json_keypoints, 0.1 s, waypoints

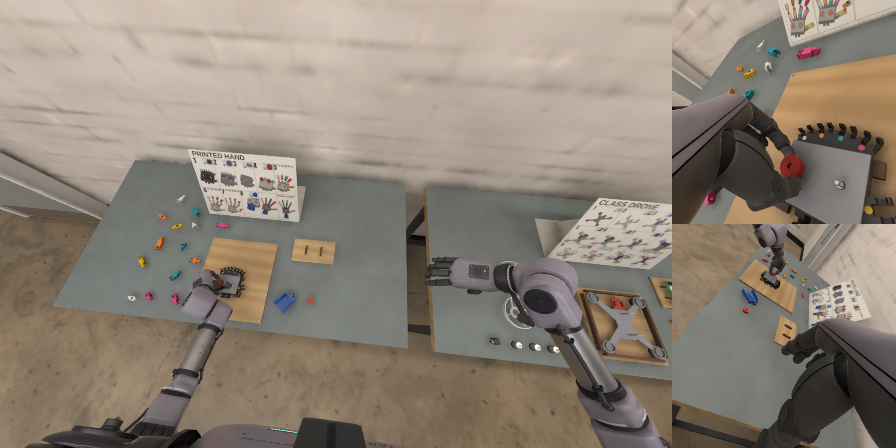R 340 -300 299, 0 1 -100, 18 98 1, 96, tips 15 -12 123, 26 105 124, 5 106 125, -16 106 122, -40 102 103. L 297 479 50, -1 0 -100, -69 -72 1, 9, tips 14 -30 124, 22 -63 125, 5 -45 63, -12 -42 57, -28 -39 52. Base. Camera 218 6 944, 39 4 -92, 11 -99 0
{"right": {"points": [339.6, -300.4, 418.8, 329.6, -356.8, 298.5, 350.1, -242.6, 299.2], "thumb": [15.0, -12.1, 123.0], "index": [25.9, 105.5, 124.4], "middle": [5.0, 106.4, 125.3], "ring": [-16.1, 106.2, 121.7], "little": [-39.7, 102.1, 103.2]}, "left": {"points": [298.0, 479.1, 169.9, 286.9, 468.6, 50.0, 307.0, 489.5, 49.8], "thumb": [14.4, -29.7, 123.9], "index": [21.8, -62.5, 125.3], "middle": [5.0, -44.9, 63.4], "ring": [-11.6, -41.7, 56.6], "little": [-27.6, -39.3, 51.6]}, "base": [0.0, 0.0, 0.000]}

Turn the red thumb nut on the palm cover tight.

{"right": {"points": [340.3, -299.2, 418.8, 329.9, -356.0, 298.7, 351.1, -242.0, 298.9], "thumb": [15.0, -12.0, 123.1], "index": [25.9, 105.4, 124.4], "middle": [5.0, 106.3, 125.3], "ring": [-16.1, 106.2, 121.8], "little": [-39.7, 102.0, 103.2]}, "left": {"points": [299.8, 480.1, 169.8, 289.3, 480.0, 49.9, 309.3, 479.4, 49.8], "thumb": [16.8, -43.0, 120.1], "index": [21.0, -49.2, 120.9], "middle": [5.0, -45.0, 63.2], "ring": [-11.6, -42.6, 55.7], "little": [-27.4, -39.8, 51.0]}, "base": [-0.2, 0.3, -0.001]}
